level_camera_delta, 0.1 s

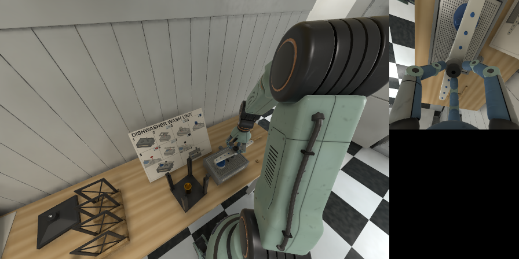R 224 570 426, 0 100 1, -30 -1 96, 36, tips 0 -26 146, 23 13 147, -22 13 146. Base. Camera 724, 0 71 70, 100 0 0

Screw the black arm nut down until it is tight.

R500500500500445499499t500500500i500499500m500500500
